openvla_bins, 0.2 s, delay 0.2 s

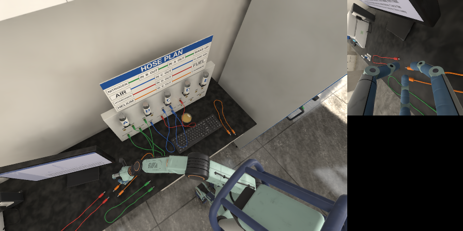R -359 400 1014, -73 44 52, 66 22 72, 28, tips 0 -22 147, 19 11 147, -19 11 146. Base. Camera 1216, 1 -46 -89

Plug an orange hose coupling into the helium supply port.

129 139 133 129 115 103 51 128 128 128 128 128 128 128 128 128 128 128 128
